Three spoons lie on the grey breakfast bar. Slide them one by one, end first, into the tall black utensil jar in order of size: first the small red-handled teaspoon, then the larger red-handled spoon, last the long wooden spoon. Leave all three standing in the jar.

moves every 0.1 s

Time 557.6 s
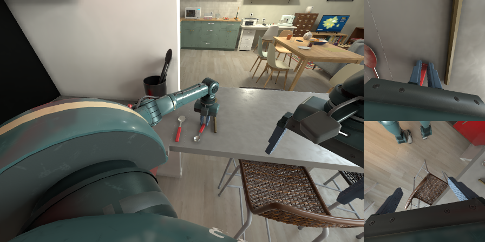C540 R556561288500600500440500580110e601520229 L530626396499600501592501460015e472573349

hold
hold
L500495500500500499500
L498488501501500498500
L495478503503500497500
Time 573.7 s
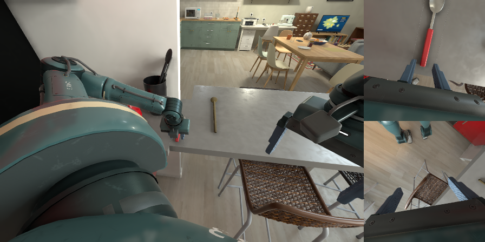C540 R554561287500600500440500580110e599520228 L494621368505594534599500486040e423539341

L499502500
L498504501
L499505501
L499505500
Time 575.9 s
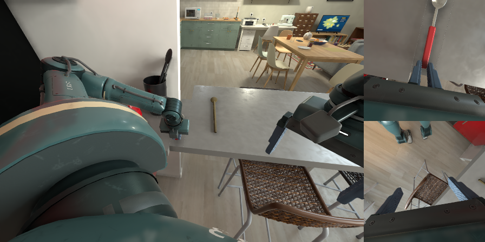C540 R556561288500600500440500580110e601520229 L495620368503595532600500491015e425538341

L497466497491485500500
L496463496489480500500
L496461496487478499500
L496460497486477498500
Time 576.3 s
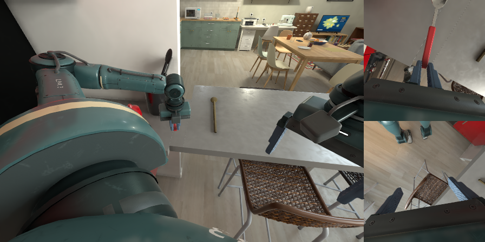C540 R554561287500600500440500580110e599520228 L492604366498599516598499519015e421536340

L495460498487477497500
L494460500487477496500
L494460503488477494500
L494461505489477493500e492499494
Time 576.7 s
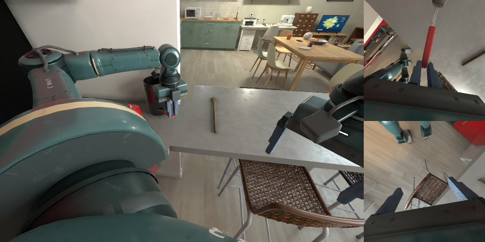C540 R554561287500600500440500580110e599520228 L490586365503600495585500552015e419534338

L493462506489477492500e492498493
L493462508490477491500
L492463511491477490500
L491463514492477489500
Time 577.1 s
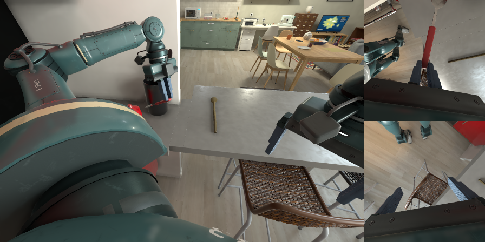C540 R556561288500600500440500580110e601520229 L488569369521596484561500579015e418532334

L490464516493477489500
L490465517494477488500
L490466520495477487500
L489467523496477487500
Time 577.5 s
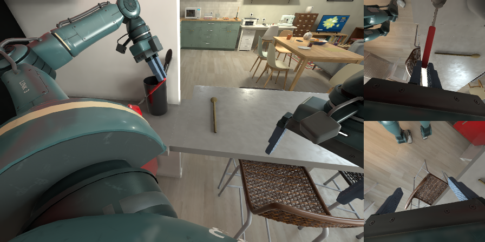C540 R556561288500600500440500580110e601520229 L483553377545588486530500595015e414530330

L488468525497477487500
L488470527499477487500
L487472530500477487500
L486473532501477487500
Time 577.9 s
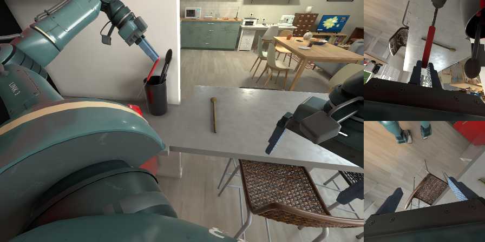C540 R554562287500600500440500580110e599520228 L476540389564577503495500600015e410530327

L486475534503477486500
L486477537504477486500
L486481539505477487500
L487485541506477488500
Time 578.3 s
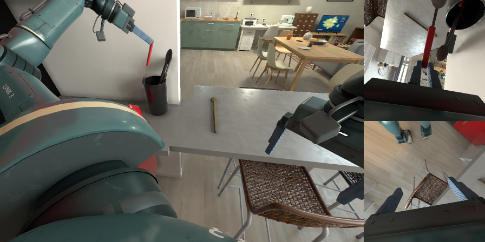C540 R554562287500600500440500580110e599520228 L470530403573563526465501594015e408530325

L489489542507477488500
L490493543508477489500
L492498542509478490500
L495503539509479492500
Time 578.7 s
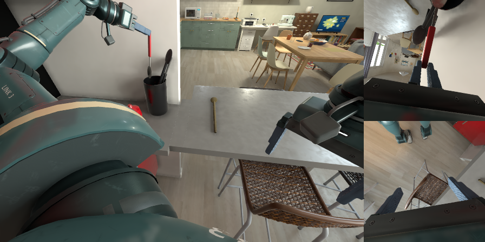C540 R554562287500600500440500580110e599520228 L465526424566544561432501574015e407531324

L497505530507484494500
L499505519505489496500
L500503509503494498500
L501501503
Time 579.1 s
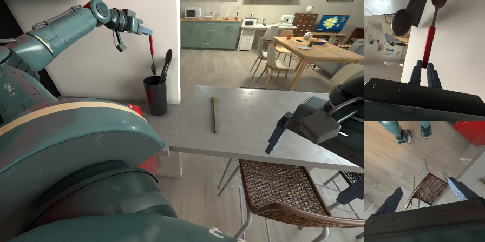C540 R556561288500600500440500580110e601520229 L465527433556534575420500560015e409529324

hold
hold
L499506500
L497513501
